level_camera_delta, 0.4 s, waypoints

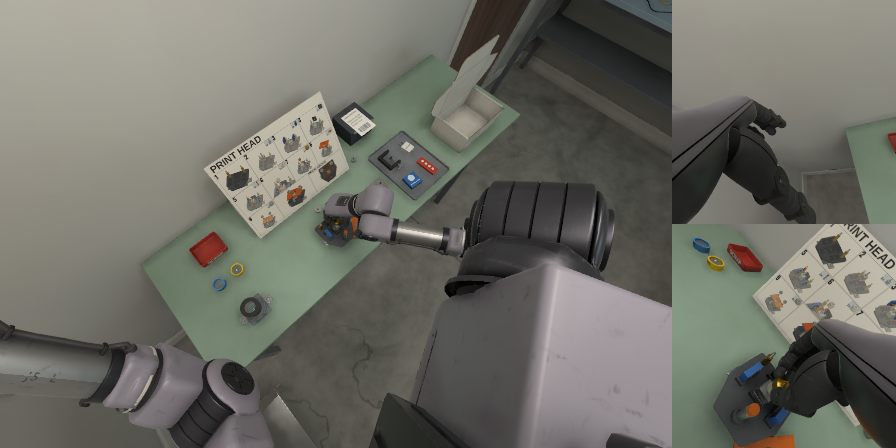R 3 818 339, 1 100 -1, -91 1 42, 10, tips 15 34 124, 22 59 125, 5 60 125, -12 42 57, -28 39 52. L -465 415 -7, 0 100 0, 92 0 -40, 96, tips 15 12 123, 26 -105 124, 5 -106 125, -16 -106 122, -40 -102 103. Base. Head -66 68. Camera 1764, 0 93 38, 100 0 0

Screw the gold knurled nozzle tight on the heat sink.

R498501501501600499490t502517494i499493497m500491496r500501499l500501499 L500500500 B500500500
